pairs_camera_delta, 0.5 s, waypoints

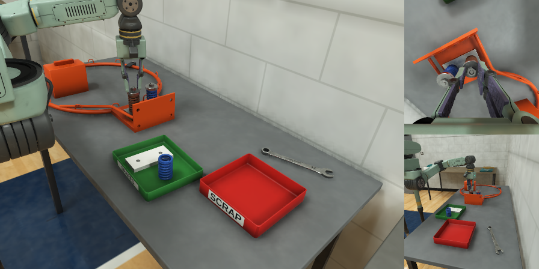R -221 -162 975, -7 84 54, -96 9 -27, 25. Base. Camera 536, 7 -84 -54

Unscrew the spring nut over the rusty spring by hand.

position x=+0 y=+0 z=-1 rotation rx=-3.4 ry=+40.0 rz=+25.5 grip=-13 | base forward=+0 left=+0 turn_left=+0.0
